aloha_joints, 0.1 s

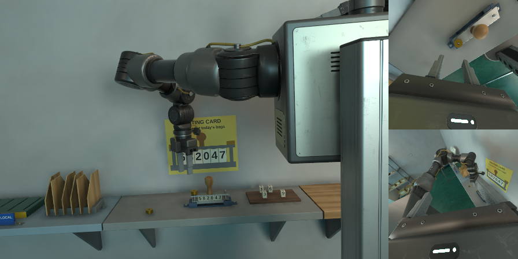R joints 143 37 -108 138 -1 -2 -37, 320 36 589, 7 95 -29, 98 -12 -18, 110. L joints 103 57 -121 97 -69 5 -97, 492 461 145, 0 0 -100, -71 -70 0, 43. Torso joints 837. Base. Camera -656 280 451, 98 12 -13, 11 -99 -7
[1.804, 1.002, -2.115, 1.700, -1.206, 0.080, -1.687, 0.39, 2.492, 0.641, -1.877, 2.410, -0.025, -0.030, -0.654, 1.00, 0.837, 0.000, 0.000, 0.000]

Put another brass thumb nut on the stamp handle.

[1.772, 1.060, -2.131, 1.662, -1.180, 0.065, -1.333, 0.39, 2.498, 0.643, -1.875, 2.405, -0.026, -0.022, -0.647, 1.00, 0.834, 0.000, 0.000, 0.000]
